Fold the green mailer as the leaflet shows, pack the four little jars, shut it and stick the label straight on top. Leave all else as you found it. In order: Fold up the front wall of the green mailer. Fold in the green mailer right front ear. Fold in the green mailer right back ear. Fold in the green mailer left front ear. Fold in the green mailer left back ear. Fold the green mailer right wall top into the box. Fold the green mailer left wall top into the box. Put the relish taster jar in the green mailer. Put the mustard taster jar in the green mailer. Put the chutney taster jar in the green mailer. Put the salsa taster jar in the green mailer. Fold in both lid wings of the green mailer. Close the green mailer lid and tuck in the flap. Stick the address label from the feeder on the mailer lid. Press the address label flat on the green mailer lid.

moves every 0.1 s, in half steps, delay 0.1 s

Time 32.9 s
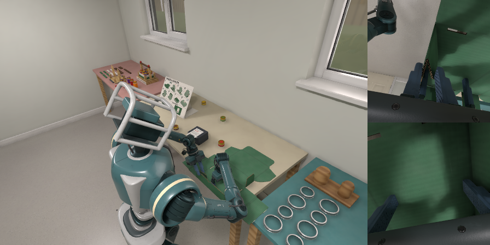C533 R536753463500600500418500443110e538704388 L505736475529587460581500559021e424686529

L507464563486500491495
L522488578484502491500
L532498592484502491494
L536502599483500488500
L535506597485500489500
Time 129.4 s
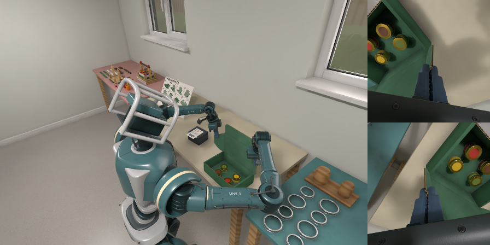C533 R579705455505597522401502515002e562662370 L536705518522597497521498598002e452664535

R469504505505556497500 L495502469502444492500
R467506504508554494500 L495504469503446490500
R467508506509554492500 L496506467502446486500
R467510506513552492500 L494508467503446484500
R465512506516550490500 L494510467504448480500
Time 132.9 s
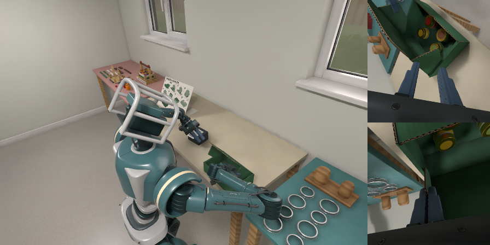C533 R558718452567561543449494586002e561667367 L511700507559568456441573533031e405660541

L517480480427500504500
L517482480427498504503
L517482480427500504500
L516482482429500505500e523540495
L516482482429500505500
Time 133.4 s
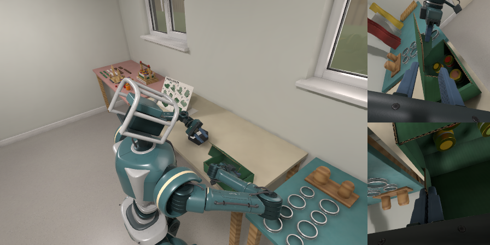C533 R558718452567561543449494586002e561667367 L515695502557529423438577483034e410669541

L516482482434498504500
L510488488455498503500
hold
hold
L500500500
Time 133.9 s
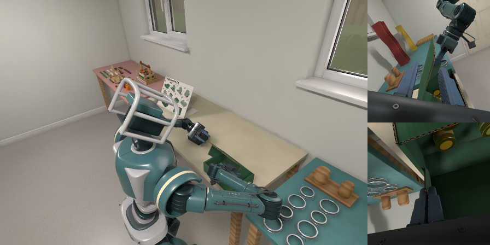C533 R558718452567561543449494586002e561667367 L518692499558500418437563455034e414678539

L503500497502502501495
L514502475503504497500
L528502452504504493488
L536502438504504493500
L536500444
L523500465500500500500
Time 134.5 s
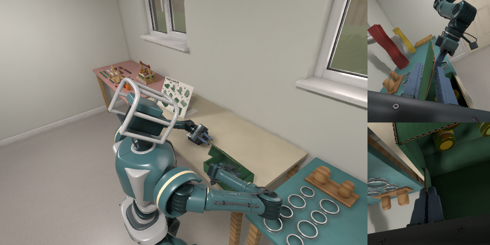C533 R558718452567561543449494586002e561667367 L523693491555500417438566459022e419680538

hold
hold
L500500500500500500478
hold
hold
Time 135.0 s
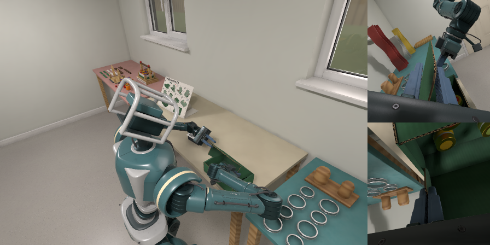C533 R558718452567561543449494586002e561667367 L526693487555500417438566459018e422682538

hold
hold
hold
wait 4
L501498503
hold
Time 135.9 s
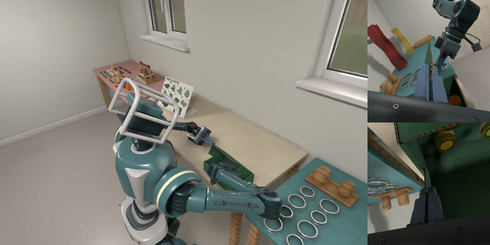C533 R558718452567561543449494586002e561667367 L526693487555500416437566459002e422682538

hold
hold
R494506498498498499510e504484508
R491506495497496497518e503476516
R489506495497496497500e505470516
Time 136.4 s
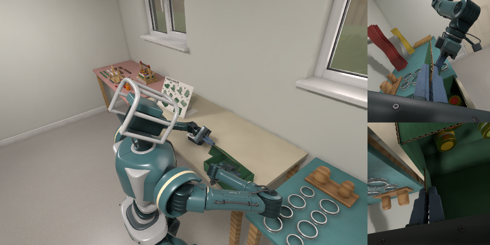C533 R557719452567561543449495586008e562666368 L526692487555500416437566459002e423681538

R490498493497496497511e503468518
R475476480495494494500e504464508
R464452461493492496508
R494446437488492505500
R537450422485494514508 L501500498
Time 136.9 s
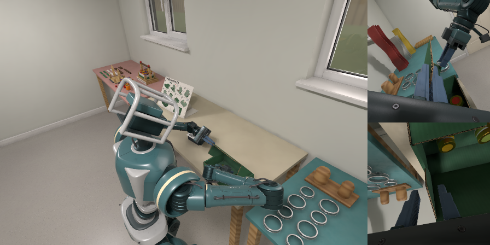C533 R551713446566561544444501583032e563657370 L526692487555500417438566459002e422682538

R568458425483498520500
R577466442484500524505e461456385
R576470480483502526500
R569472515482502530508
R572472546479502533500
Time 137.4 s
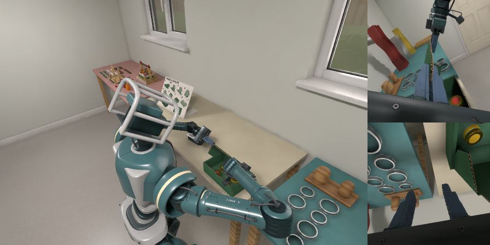C533 R569703433552578535443502582049e556646341 L526692487555500417438566458002e422682538

R578470560476504536507
R576470564476504536500
R573472563478504535508
R537496570483502526500e510490610 L493510496511500487500
R491526583491502514507e504500602 L483522488523500467500
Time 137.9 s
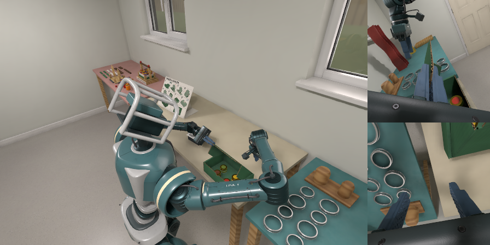C533 R587696448524596516445500583068e561638363 L526692487555500417438567459002e422682538

R462548589496502505500 L476532484529500455500
R457554591497500503507 L478536485532500451500
R459554592497500503500 L481536488532500451500
R458554594499500504507 L484536491533500449500
R456554593499500502500 L488534492533498449500
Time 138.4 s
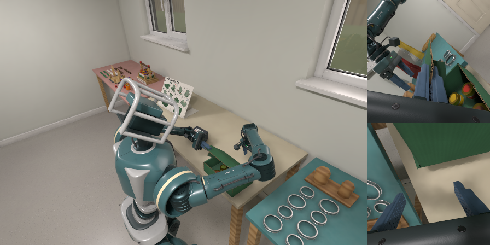C533 R577708472517598511445500583086e560642389 L520700483555500417470593480002e417687535

R456552593499500502508 L492534493533498449500
R456552593497500503500 L493534496532500451500
R459552592497500503503 L496534499532500451500
R464564581499500502500 L498532499530500451500
R473578561499500502500 L502530501530498451500e500524485
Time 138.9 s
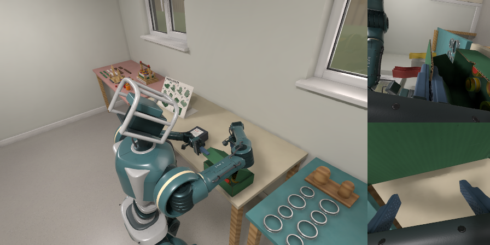C533 R566722496514599509445500583100e549653416 L518709482555501417513599509002e415695531

R485596535 L505528504530498451500
R496606513 L507524504530500451500
R501582503 L505518504522500465500
R503538499 L504506501510500482500
hold
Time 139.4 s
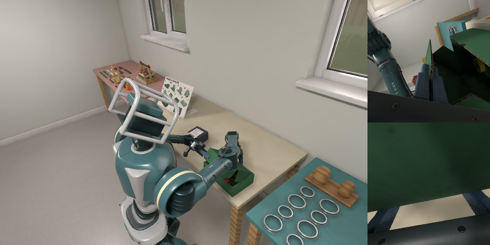C533 R563744502513599508445501583100e536669428 L519715482555501417547582532002e416700528

L500500500
L500500500498500499510
R500500500503500497500 L502506501490500512509
R502500501506500494500 L504518501478498531514
R502500501507500492500 L504528501469498545500
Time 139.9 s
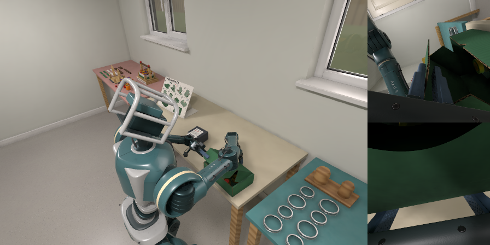C533 R563744502515598509445500583100e537669428 L519716482555500417543586528013e416701527

R502498501507500492500 L504532501467500551511
R500498500507500492500 L504528501467500552500
R500500500507500492500 L504524501466500554500
R500500500507500490500 L504520501464500554503
R500500500507500490500 L504516501464500554500
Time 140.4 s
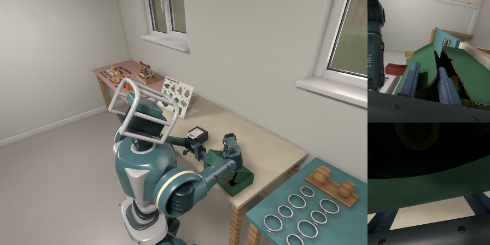C533 R564743503523596515445500583100e541667424 L520722483555500417500600500033e418700528

R498500499505500491500 L504512501466500554496
R498500499507500492500 L504508501466500554487
R498502499507500492500e508488496 L505506504475500538500
R494504500507498492500 L512504508488498519481
R496504501505498491500 L510502507496500505500
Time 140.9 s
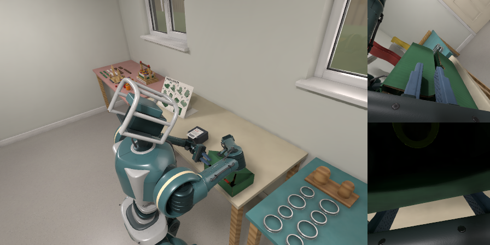C533 R565742503531593520446500584100e543664422 L520724483555500417463590475016e420698529

R496504501505498491500 L510502507500500500488
R496504501507498490500
R496504501507498490500 L508504507501500498500
R496504501508498488500 L507506504
R497502501509498484500 L505508504
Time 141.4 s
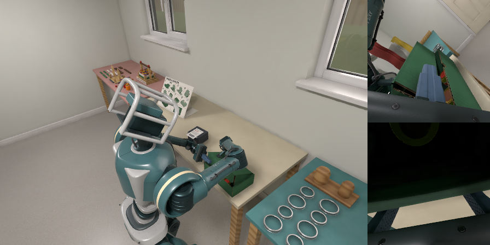C533 R566741504538589525445500584100e544662421 L521724483555500416464590476000e421698529

R497502501510498482500 L501510503
R497504501512498483500 L501512503
R498506499512500481500 L502512501
R498506499512500481500 L502510501
R496508499509498484500 L502506501
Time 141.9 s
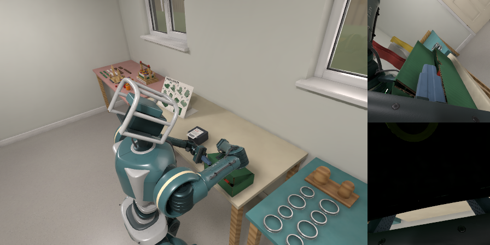C533 R567739504550580532445500584100e545659421 L520727483555500416464590476000e421700528

hold
hold
hold
R497512497507500490500 L491492501
R501510496512502481500e496506505 L477488505
